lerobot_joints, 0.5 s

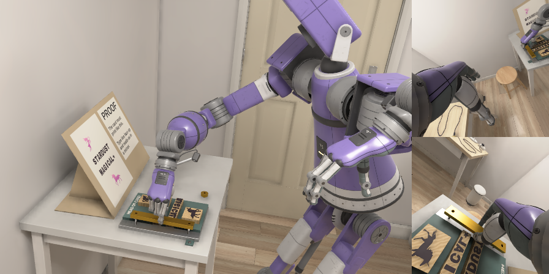R joints 64 34 -58 92 62 -57 -19, 502 -54 54, 3 -2 -100, 46 89 0, 9, tips 16 31 124, 15 64 125, 7 45 63, -10 43 56. L joints 109 122 -60 141 105 -71 13, 269 359 363, 0 0 -100, -98 17 0, 96, tips 15 12 123, 21 -106 124, 4 -106 125, -13 -107 122. Torso joints 476. Base. Camera 746 893 747, -32 -86 -40, -94 32 8
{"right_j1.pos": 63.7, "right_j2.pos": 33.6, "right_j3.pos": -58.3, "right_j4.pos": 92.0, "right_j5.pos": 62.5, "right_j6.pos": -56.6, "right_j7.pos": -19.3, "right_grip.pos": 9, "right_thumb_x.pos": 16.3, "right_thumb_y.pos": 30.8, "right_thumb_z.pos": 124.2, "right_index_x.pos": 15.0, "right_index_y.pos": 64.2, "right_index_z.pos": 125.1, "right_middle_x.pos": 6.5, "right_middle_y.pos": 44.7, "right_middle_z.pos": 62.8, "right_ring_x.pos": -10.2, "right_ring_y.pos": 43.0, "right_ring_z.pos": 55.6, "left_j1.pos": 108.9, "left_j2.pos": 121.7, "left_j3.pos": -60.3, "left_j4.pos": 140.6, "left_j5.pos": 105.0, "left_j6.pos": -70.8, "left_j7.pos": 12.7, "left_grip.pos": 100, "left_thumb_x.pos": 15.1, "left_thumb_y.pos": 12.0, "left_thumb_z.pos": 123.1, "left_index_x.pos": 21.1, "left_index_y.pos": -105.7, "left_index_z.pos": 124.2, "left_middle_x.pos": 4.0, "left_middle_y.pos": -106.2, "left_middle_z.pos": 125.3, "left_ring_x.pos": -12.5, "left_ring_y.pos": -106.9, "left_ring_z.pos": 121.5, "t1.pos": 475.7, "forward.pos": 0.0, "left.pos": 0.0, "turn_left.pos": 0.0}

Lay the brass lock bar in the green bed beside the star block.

{"right_j1.pos": 63.1, "right_j2.pos": 33.3, "right_j3.pos": -58.5, "right_j4.pos": 91.1, "right_j5.pos": 62.3, "right_j6.pos": -55.4, "right_j7.pos": -20.6, "right_grip.pos": 0, "right_thumb_x.pos": 17.1, "right_thumb_y.pos": 48.1, "right_thumb_z.pos": 118.8, "right_index_x.pos": 18.3, "right_index_y.pos": 46.9, "right_index_z.pos": 119.4, "right_middle_x.pos": 6.5, "right_middle_y.pos": 44.8, "right_middle_z.pos": 62.8, "right_ring_x.pos": -10.2, "right_ring_y.pos": 43.1, "right_ring_z.pos": 55.5, "left_j1.pos": 108.9, "left_j2.pos": 121.8, "left_j3.pos": -60.4, "left_j4.pos": 140.6, "left_j5.pos": 105.0, "left_j6.pos": -70.8, "left_j7.pos": 12.7, "left_grip.pos": 100, "left_thumb_x.pos": 15.0, "left_thumb_y.pos": 12.0, "left_thumb_z.pos": 123.1, "left_index_x.pos": 21.1, "left_index_y.pos": -105.6, "left_index_z.pos": 124.2, "left_middle_x.pos": 4.0, "left_middle_y.pos": -106.2, "left_middle_z.pos": 125.3, "left_ring_x.pos": -12.6, "left_ring_y.pos": -106.9, "left_ring_z.pos": 121.5, "t1.pos": 475.9, "forward.pos": 0.0, "left.pos": 0.0, "turn_left.pos": 0.0}
